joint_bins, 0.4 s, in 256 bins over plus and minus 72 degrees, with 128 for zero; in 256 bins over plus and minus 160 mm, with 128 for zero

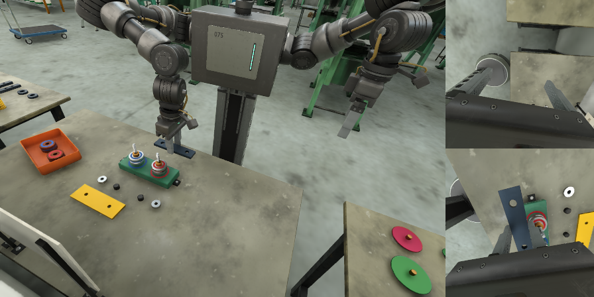R joints 109 10 -115 106 -64 12 -80, 484 -87 128, 0 0 -100, 99 -11 0, 34. L joints 152 45 -138 112 -77 37 -142, 440 389 338, 0 0 -100, 96 -28 0, 110. Torso joints 707. Base. Camera 981 189 612, -74 -16 -65, -29 95 10

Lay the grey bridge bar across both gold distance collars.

132 142 122 125 127 131 110 0 128 128 128 128 128 128 128 255 128 128 128 128
